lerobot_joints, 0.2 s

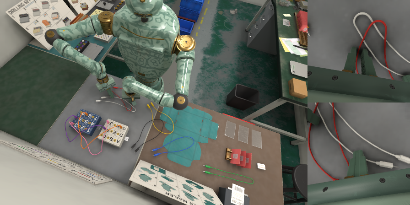R joints 97 51 -112 135 -143 60 -158, 400 -115 18, 25 39 -89, 84 -54 0, 0. L joints 82 19 -89 114 -146 113 82, 382 28 12, 0 0 -100, 42 -91 0, 12. Torso joints 258. Base. Camera 761 273 875, -44 -11 -89, -36 93 6
{"right_j1.pos": 97.0, "right_j2.pos": 51.4, "right_j3.pos": -111.9, "right_j4.pos": 134.6, "right_j5.pos": -143.2, "right_j6.pos": 59.7, "right_j7.pos": -158.4, "right_grip.pos": 0, "left_j1.pos": 81.9, "left_j2.pos": 19.4, "left_j3.pos": -88.9, "left_j4.pos": 114.4, "left_j5.pos": -145.7, "left_j6.pos": 112.9, "left_j7.pos": 82.3, "left_grip.pos": 11, "t1.pos": 257.8, "forward.pos": 0.0, "left.pos": 0.0, "turn_left.pos": 0.0}

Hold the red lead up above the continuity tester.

{"right_j1.pos": 96.8, "right_j2.pos": 51.3, "right_j3.pos": -112.0, "right_j4.pos": 134.6, "right_j5.pos": -143.3, "right_j6.pos": 59.7, "right_j7.pos": -158.3, "right_grip.pos": 0, "left_j1.pos": 81.8, "left_j2.pos": 19.6, "left_j3.pos": -88.9, "left_j4.pos": 114.4, "left_j5.pos": -145.7, "left_j6.pos": 112.7, "left_j7.pos": 82.3, "left_grip.pos": 11, "t1.pos": 257.5, "forward.pos": 0.0, "left.pos": 0.2, "turn_left.pos": 0.0}
